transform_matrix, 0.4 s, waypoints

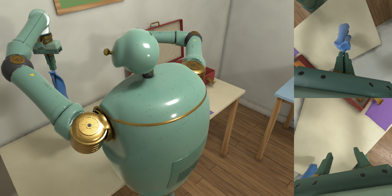R 460 -301 420, 10 0 -99, -70 -71 -7, 59. L 523 143 585, 0 1 -100, 71 70 1, 3. Base. Camera -460 421 1037, 62 -53 -57, -67 -74 -4
right matrix: 0.710 -0.697 0.100 0.460 -0.700 -0.714 0.003 -0.301 0.069 -0.072 -0.995 0.420; gripper: 0.059
left matrix: -0.703 0.711 0.000 0.523 0.711 0.703 0.009 0.143 0.006 0.007 -1.000 0.585; gripper: 0.003
base: 0.000 0.000 0.000

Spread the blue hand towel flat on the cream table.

right matrix: 0.711 -0.697 0.094 0.460 -0.701 -0.713 0.009 -0.302 0.061 -0.072 -0.996 0.421
left matrix: -0.702 0.712 -0.001 0.522 0.712 0.702 0.011 0.142 0.008 0.007 -1.000 0.586; gripper: 0.000
base: -0.019 -0.072 -0.002
